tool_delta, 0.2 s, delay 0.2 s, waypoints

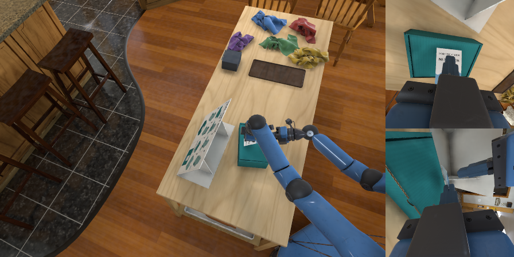R 288 1145 583, -92 37 12, -37 -93 5, 0. L 205 1134 583, -4 98 21, 12 -21 97, 0. Base. Camera 1296, -6 87 49, 100 7 0

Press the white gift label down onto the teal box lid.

R501475511501500500499 L497497522500499500500 B499500500
